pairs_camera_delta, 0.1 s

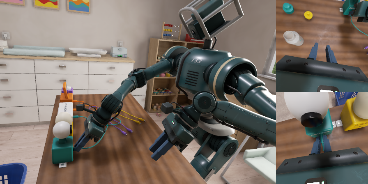R -229 209 691, -62 78 7, -32 -33 89, 11. L 52 182 548, -65 74 18, -11 -32 94, 26. Base. Camera 476, 9 -94 -32

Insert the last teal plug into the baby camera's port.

R: position x=+0 y=-1 z=+0 rotation rx=-0.1 ry=-0.2 rz=+0.5 grip=+15 | L: position x=+0 y=+0 z=+0 | base forward=+0 left=+0 turn_left=+0.0
